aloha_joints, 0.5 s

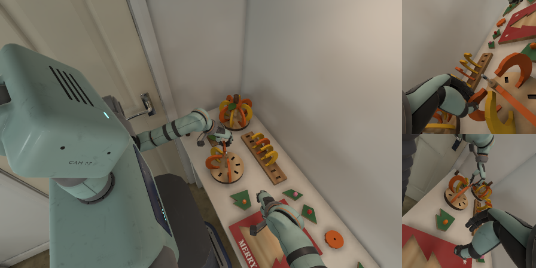R joints 57 51 -84 113 66 -42 23, 358 -66 152, 0 0 -100, 34 94 0, 42, tips 13 12 105, 18 66 105, 3 67 105. L joints -5 21 -6 118 49 -85 18, 374 246 125, 2 2 -100, -94 35 -1, 5, tips 13 -31 104, 20 -48 105, 5 -48 105. Torso joints 414. Base. Camera 132 -233 936, 17 57 -80, 91 -41 -10
[-0.089, 0.373, -0.108, 2.068, 0.853, -1.481, 0.323, 0.06, 0.013, -0.031, 0.104, 0.020, -0.048, 0.105, 0.005, -0.048, 0.105, 0.991, 0.891, -1.460, 1.975, 1.160, -0.729, 0.401, 0.52, 0.013, 0.012, 0.105, 0.018, 0.066, 0.105, 0.003, 0.067, 0.105, 0.414, 0.000, 0.000, 0.000]

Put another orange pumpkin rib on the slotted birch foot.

[-0.089, 0.374, -0.108, 2.068, 0.855, -1.482, 0.323, 0.14, 0.013, -0.027, 0.104, 0.020, -0.051, 0.105, 0.006, -0.051, 0.105, 0.991, 0.891, -1.460, 1.975, 1.160, -0.729, 0.401, 0.52, 0.013, 0.012, 0.105, 0.018, 0.066, 0.105, 0.003, 0.067, 0.105, 0.414, 0.000, 0.000, 0.000]
